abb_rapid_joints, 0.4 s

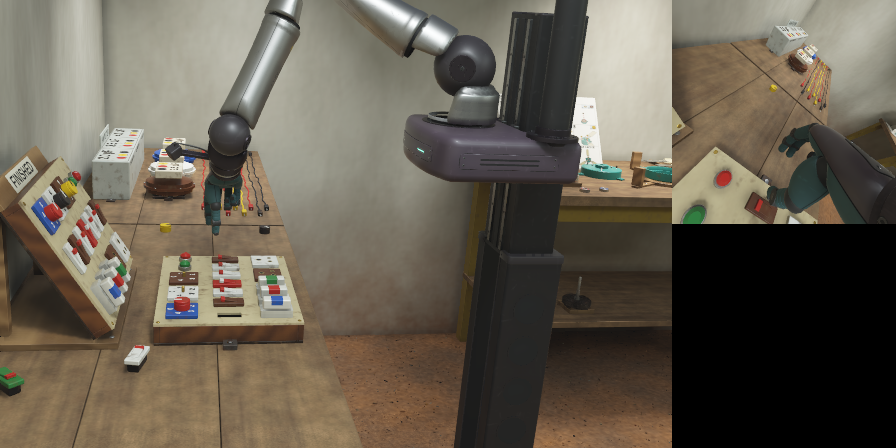R joints 23 64 25 98 92 -57 -31, 520 -137 108, 1 0 -100, 6 -100 0, 51, tips 15 14 124, 24 80 125, 6 80 125, -10 40 66, -21 39 59. Torso joints 848. Base. Camera 549 1355 559, -18 -94 -28, -98 17 6
MoveAbsJ [23.4,63.8,25.4,98.0,91.9,-57.1,-30.5], vmax, fine, tool0;
g_MoveTo 50.9;
Set_thumb [14.9,13.8,124.3];
Set_index [23.8,79.7,125.2];
Set_middle [6.4,79.8,124.7];
Set_ring [-9.7,40.3,66.0];
Set_little [-21.0,38.7,59.2];
Set_torso [848.4];
Set_base [0.0,0.0,0.0];

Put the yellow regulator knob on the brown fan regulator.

MoveAbsJ [32.2,67.3,22.7,84.5,92.4,-51.0,-48.4], vmax, fine, tool0;
g_MoveTo 50.7;
Set_thumb [15.1,13.2,124.2];
Set_index [23.8,79.9,125.1];
Set_middle [6.6,80.3,124.7];
Set_ring [-9.8,40.4,65.9];
Set_little [-20.7,38.8,58.7];
Set_base [0.0,-0.1,0.0];
